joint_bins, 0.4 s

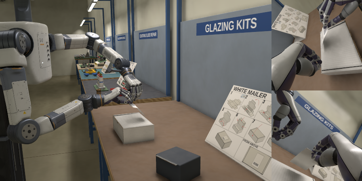R joints 4 10 -48 107 -72 -36 75, 520 43 185, 82 21 -53, 51 15 85, 0, tips 16 42 124, 23 52 125, 3 52 125, -12 46 120, -27 49 109. L joints 94 54 -119 103 95 -25 -12, 538 182 166, 3 -4 -100, -57 82 -5, 0, tips 14 -44 123, 22 -53 126, 4 -52 125, -12 -51 122, -27 -53 110. Torso joints 848. Base. Camera 522 -1240 480, 2 98 -18, 100 -3 -3

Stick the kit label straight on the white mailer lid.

128 132 118 116 105 118 151 0 128 128 128 128 127 128 128 128 128 128 128 128 128 128 128 128 128 128 128 128 128 128 0 128 128 128 128 128 128 128 128 128 128 128 128 128 128 128 128 128 128 128
